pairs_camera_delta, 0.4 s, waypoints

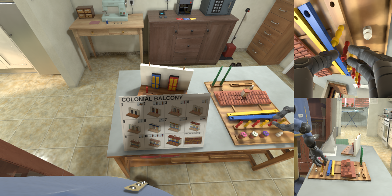R 719 124 712, -38 33 86, -35 81 -47, 19, tips 0 -22 176, 15 20 178, -15 20 178. Base. Camera 1482, -1 -65 -76

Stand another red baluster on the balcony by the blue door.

position x=+0 y=+3 z=+4 rotation rx=+0.2 ry=+0.1 rz=+0.0 grip=+1 thumb thumb_x=+0 thumb_y=+0 thumb_z=+0 index index_x=+0 index_y=+0 index_z=-1 middle middle_x=+0 middle_y=+0 middle_z=+0 | base forward=+0 left=+0 turn_left=+0.0
